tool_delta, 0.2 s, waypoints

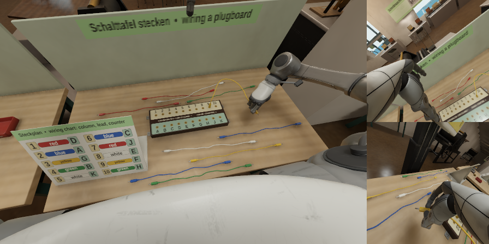R 362 573 410, 6 100 -5, -79 2 -62, 0, tips 18 39 122, 21 61 123, 7 49 68, -11 46 60. L 11 137 440, 0 100 0, 18 0 -98, 73, tips 9 10 133, 16 -112 134, 6 -47 80, -11 -44 71. Base. Head -10 59. Camera 1498, 0 86 51, 100 0 0

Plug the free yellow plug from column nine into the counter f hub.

R464548490498479506501t501512496i501488494m500500500r500499501 L500499500500500500501t500500500i500500501m500499500r500500500 B500500500
